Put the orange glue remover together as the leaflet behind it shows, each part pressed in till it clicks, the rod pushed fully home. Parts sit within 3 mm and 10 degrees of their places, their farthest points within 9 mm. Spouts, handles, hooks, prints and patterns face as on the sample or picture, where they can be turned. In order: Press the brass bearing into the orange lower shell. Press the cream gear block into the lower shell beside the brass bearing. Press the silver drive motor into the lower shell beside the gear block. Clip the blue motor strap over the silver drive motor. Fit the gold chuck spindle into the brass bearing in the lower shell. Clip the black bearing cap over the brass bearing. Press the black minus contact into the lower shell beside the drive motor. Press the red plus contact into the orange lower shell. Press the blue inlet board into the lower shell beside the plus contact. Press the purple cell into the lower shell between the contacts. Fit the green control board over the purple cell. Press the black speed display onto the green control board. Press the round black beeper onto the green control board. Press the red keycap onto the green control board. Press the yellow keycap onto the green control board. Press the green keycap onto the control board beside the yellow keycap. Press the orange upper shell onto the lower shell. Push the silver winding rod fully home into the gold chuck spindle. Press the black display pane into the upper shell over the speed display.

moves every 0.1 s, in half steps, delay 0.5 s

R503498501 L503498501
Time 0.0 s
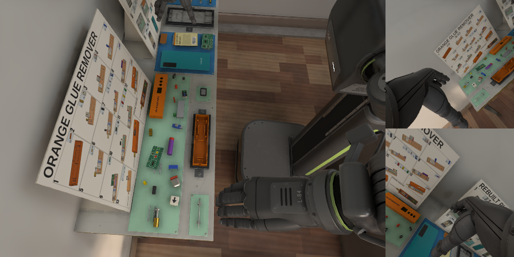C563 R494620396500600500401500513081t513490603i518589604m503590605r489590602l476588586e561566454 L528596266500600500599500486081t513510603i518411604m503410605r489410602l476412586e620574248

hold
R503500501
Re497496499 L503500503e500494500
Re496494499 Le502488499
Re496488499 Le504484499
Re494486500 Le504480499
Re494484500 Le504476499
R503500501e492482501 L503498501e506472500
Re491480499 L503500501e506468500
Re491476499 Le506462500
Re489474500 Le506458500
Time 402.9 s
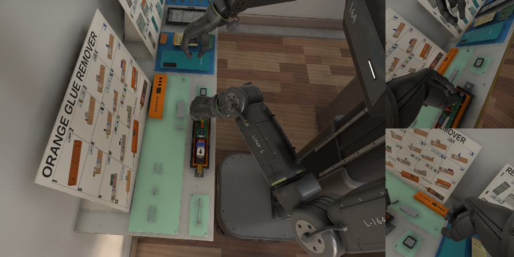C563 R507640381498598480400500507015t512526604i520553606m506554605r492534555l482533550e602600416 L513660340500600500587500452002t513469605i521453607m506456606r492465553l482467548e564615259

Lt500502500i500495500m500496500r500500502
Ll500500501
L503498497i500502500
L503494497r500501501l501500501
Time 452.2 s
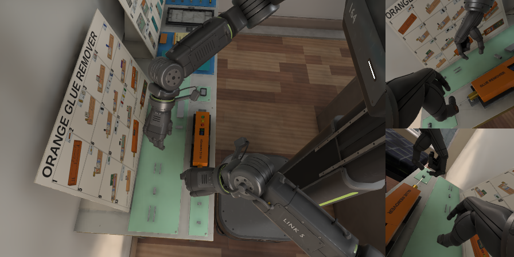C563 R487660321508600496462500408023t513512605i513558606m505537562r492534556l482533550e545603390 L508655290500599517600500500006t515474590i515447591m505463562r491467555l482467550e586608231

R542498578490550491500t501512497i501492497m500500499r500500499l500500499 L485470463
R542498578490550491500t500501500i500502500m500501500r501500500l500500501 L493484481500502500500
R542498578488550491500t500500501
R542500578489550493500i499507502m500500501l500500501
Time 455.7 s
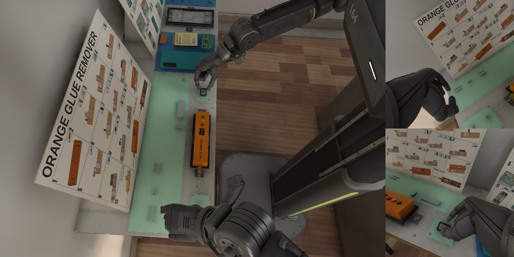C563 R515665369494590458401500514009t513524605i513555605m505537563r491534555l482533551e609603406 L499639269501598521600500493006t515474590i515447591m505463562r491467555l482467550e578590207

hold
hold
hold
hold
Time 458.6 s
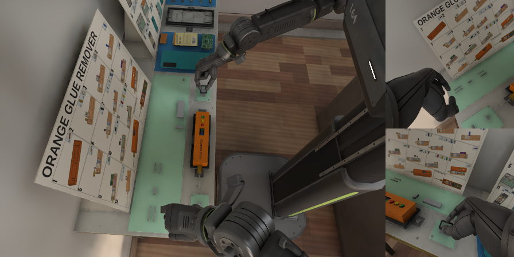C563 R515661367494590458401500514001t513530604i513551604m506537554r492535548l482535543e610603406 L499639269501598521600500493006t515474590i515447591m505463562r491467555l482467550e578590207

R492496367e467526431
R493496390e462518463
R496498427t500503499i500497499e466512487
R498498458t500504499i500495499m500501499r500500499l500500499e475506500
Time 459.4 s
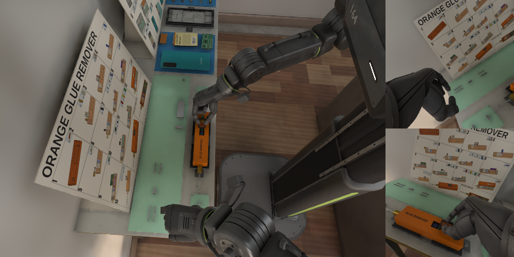C563 R513656332494591458401500514001t513531603i513551605m506537557r492535550l482534546e606613382 L499639269501598521600500493006t515474590i515447591m505463562r491467555l482467550e578590207

Rl501500501
hold
Rm500499501
Rl500500501
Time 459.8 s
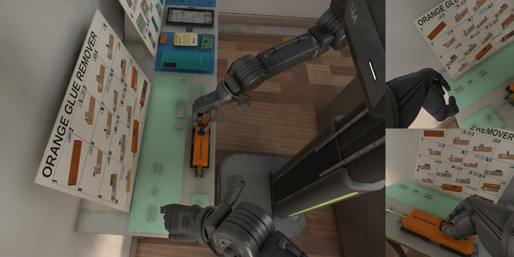C563 R512656328494590458401500514001t513531603i513551605m506538555r492535549l482534544e603613382 L499639269501598521600500493006t515474590i515447591m505463562r491467555l482467550e578590207

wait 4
R501504502502500499500
R503508501
R503510501
R503510501501500502500
hold
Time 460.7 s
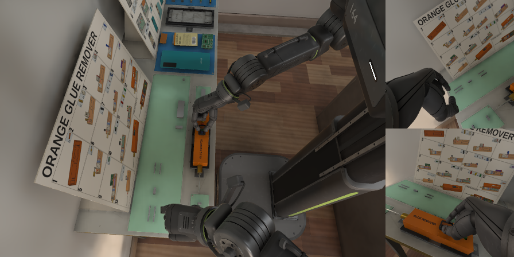C563 R512656328494590458401500514001t513530604i513551604m506536556r492535550l482534546e603613382 L499639269501598521600500493006t515474590i515447591m505463562r491467555l482467550e578590207

hold
hold
hold
Ri500499500
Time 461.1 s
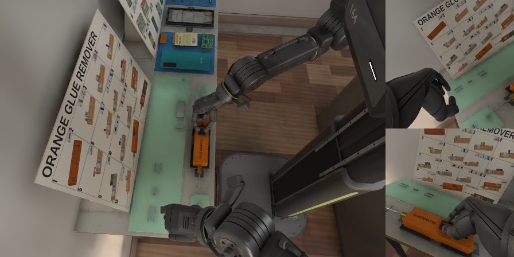C563 R512657328494591458401500514001t513530604i513551604m506536556r492535550l482534546e603614382 L499639269501598521600500493006t515474590i515447591m505463562r491467555l482467550e578590207

Rt500500499i500501500m500500502r500500501l500500501
Rt500496500i500502500m500499503r500498503
Rt500494501i500504501m500499503r500499503l500500502
Rt500494501m500499503
R501496502502500499500r500500502
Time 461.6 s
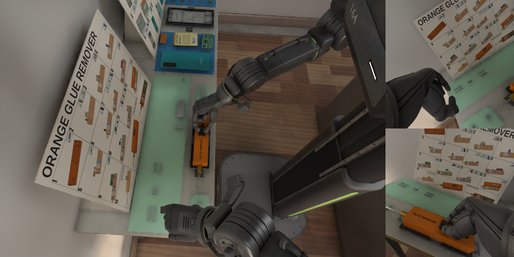C563 R512658328494591458401500514001t513530604i513551604m506536556r492535550l482534546e603613382 L499639269501598521600500493006t515474590i515447591m505463562r491467555l482467550e578590207

R500492500504500499500m499500502l500500501
R502490499516500497500m499501501r500500502e488504496
R502490499528500496500e476506498
R504492499540500494500m500501501l501499502e458510502
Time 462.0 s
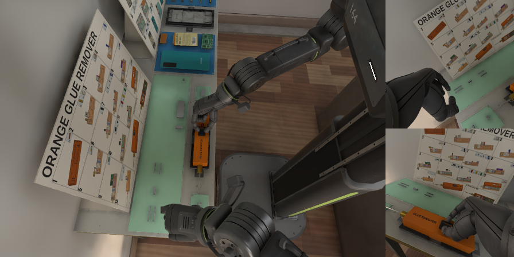C563 R512658328494591458401500514005t513527604i513553605m506536559r492534553l482534547e603613382 L499639269501598521600500493006t515474590i515447591m505463562r491467555l482467550e578590207

R502494499545500495500e454510495
R502496499539500495500
R502498499528500496500
R503498501
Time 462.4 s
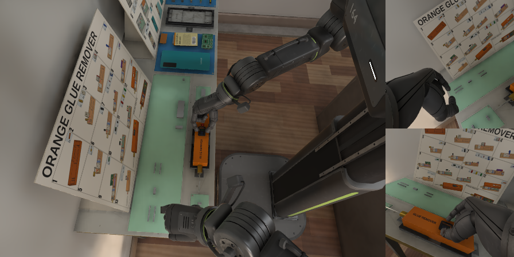C563 R512657328495592462401500514009t513524604i513555606m505536561r492534555l482534548e602614381 L499639269501598521600500493006t515474590i515447591m505463562r491467555l482467550e578590207

R503498501508500499500
hold
R501498502502500499500
hold
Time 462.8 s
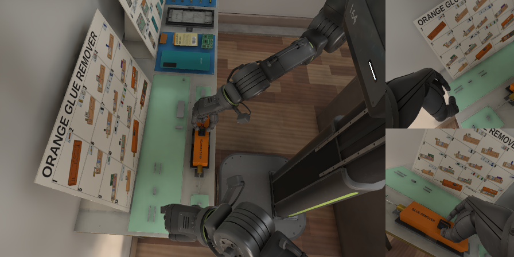C563 R513657328497598481401500514009t513524604i513555606m505536562r492534556l482533550e597615381 L499639269501598521600500493006t515474590i515447591m505463562r491467555l482467550e578590207

hold
R503500501
hold
Rt512504500i499506501m500501503r500500501
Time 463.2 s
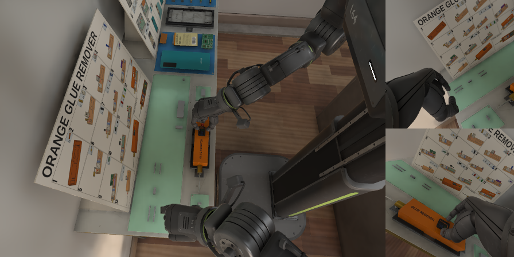C563 R513657328498599488401500514010t513524604i513555606m505536562r492534556l483533550e596615379 L499639269501598521600500493006t515474590i515447591m505463562r491467555l482467550e578590207

Rt532519494i500533497m499510527r499500514l500499505
Rt541535481i504552487m498546543r497522540l497505523
Rt530546468i506553477m497583524r493565539l490533536
Rt504548463i508534479m500582496r494582513l480561521
Rt493532474i506515487r496566487l486564498
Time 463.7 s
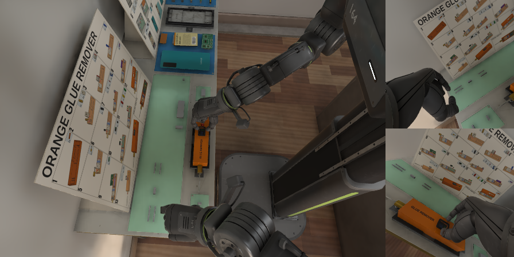C563 R513657328498599489401500514010t513524604i513555606m505536562r492534556l483533550e595616379 L499640269501598521600500493006t515474590i515447591m505463562r491467555l482467550e578590207

Rt494513488i504503498m501510493r500523489l495533491
Rt498500500i499493507m500493505r501504497l500510493
Rt498488509i493468521m499464516r501483510l501496502
Rt490477512i492441522m500427500r503442508l505471510
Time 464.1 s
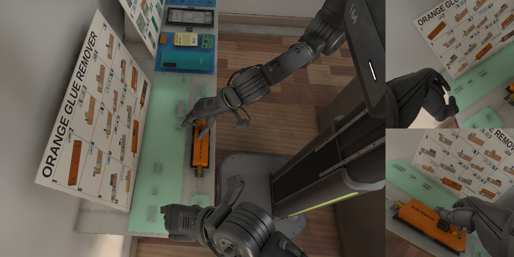C563 R513657328498599488401500514024t556555589i516604596m503579607r489555596l480539575e595616379 L499639269501598521600500493006t515474590i515447591m505463562r491467555l482467550e578590207

Rt479467507i496433512m502424470r505422479l513442495
Rt472464496i499455502m502451461r505440459l514443472
Rt478474493i501478497r503476461l505466466
Ri500494498l504491479
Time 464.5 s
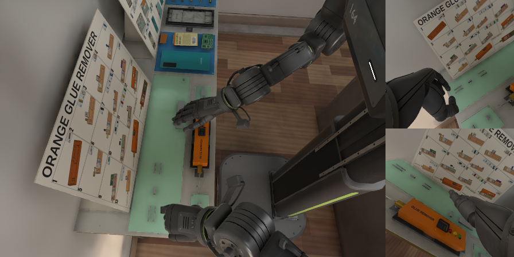C563 R513657328498599488401500514023t551584563i521617586m504622593r486615588l465596578e595616379 L499640269501598521600500493006t515474590i515447591m505463562r491467555l482467550e578590207

Rt495497497m500499494r500500494l503500494
Rt498497499i500496499l501500496
Ri500499500
Rt499498500i500498500
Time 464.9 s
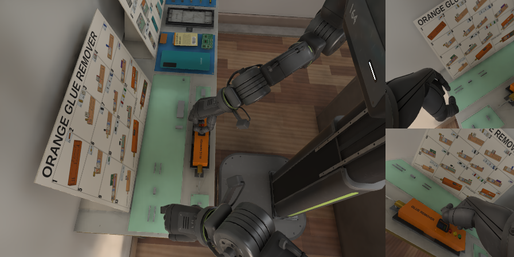C563 R513657328498599488401500514000t531553573i514549607m505539575r491537575l477541575e595615379 L499640269501598521600500493006t515474590i515447591m505463562r491467555l482467550e578590207

R501500502
R501502502
hold
R503500501
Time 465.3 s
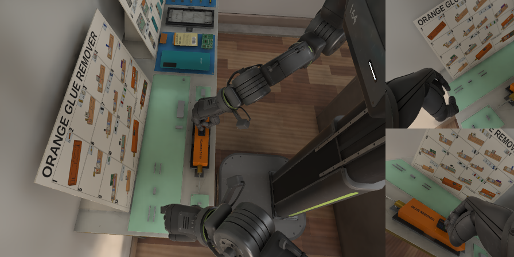C563 R513657328498599488401500514000t519539568i514543605m505537563r491534556l481532553e595615379 L499640269501598521600500493006t515474590i515447591m505463562r491467555l482467550e578590207

hold
hold
R503502501
R503506501
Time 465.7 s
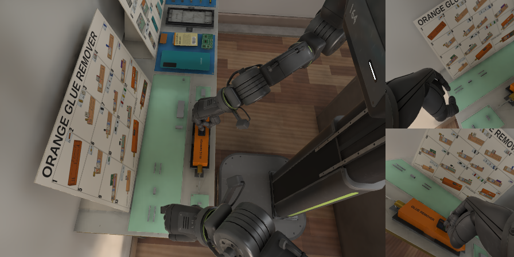C563 R513657328498599488401500514000t518537568i514541605m505537562r491534556l481532551e595616379 L499639269501598521600500493006t515474590i515447591m505463562r491467555l482467550e578590207

R501510502
R501510502
R501510502
R503510501
R503512501
hold
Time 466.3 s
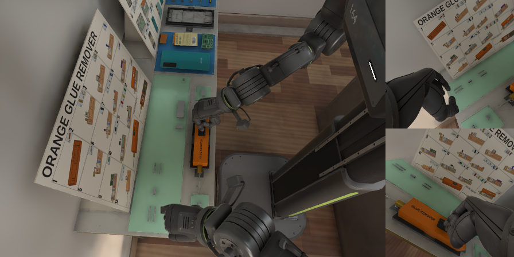C563 R513657328498599488401500514000t518537568i514541605m505537562r491534556l481532551e595616379 L499639269501598521600500493006t515474590i515447591m505463562r491467555l482467550e578590207

Ri500501500
hold
R504512501
Ri499503501
